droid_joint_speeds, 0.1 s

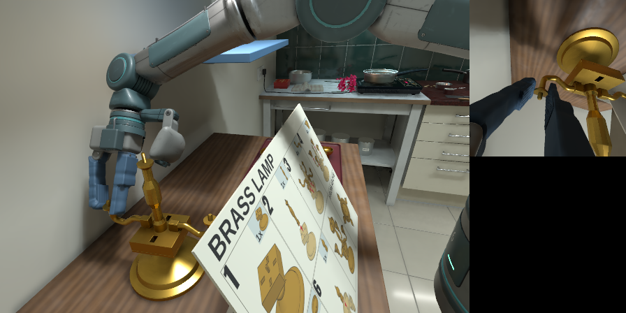R joints -17 68 44 38 76 -107, 697 357 136, -23 55 -80, -93 -38 1, 23. Torso joints 253. Base. Camera 300 524 412, 53 -72 -45, -82 -57 -5

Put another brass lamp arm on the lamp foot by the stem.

[0.00, 0.03, -0.01, 0.00, -0.01, -0.01, 1.00, 0.000, 0.000, 0.000, 0.00]
